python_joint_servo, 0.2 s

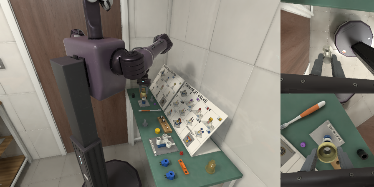R joints 101 -6 -127 78 -54 18 -25, 476 46 120, 0 -1 -100, -36 93 0, 45. L joints 113 66 -129 139 -71 -7 123, 305 242 176, 0 0 -100, -58 -81 0, 19. Torso joints 860. Base. Camera -348 -632 701, 66 57 -49, 66 -75 0
right.servo_j([1.761, -0.102, -2.221, 1.365, -0.947, 0.314, -0.436])
right.gripper.move(0.045)
left.servo_j([1.975, 1.146, -2.243, 2.423, -1.246, -0.121, 2.152])
left.gripper.move(0.019)
torso.move(0.860)
base.move(0.000, 0.000, 0.000)

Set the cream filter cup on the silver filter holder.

right.servo_j([1.711, -0.105, -2.221, 1.334, -0.947, 0.279, -0.457])
right.gripper.move(0.035)
left.servo_j([1.974, 1.147, -2.244, 2.423, -1.245, -0.123, 2.151])
left.gripper.move(0.000)
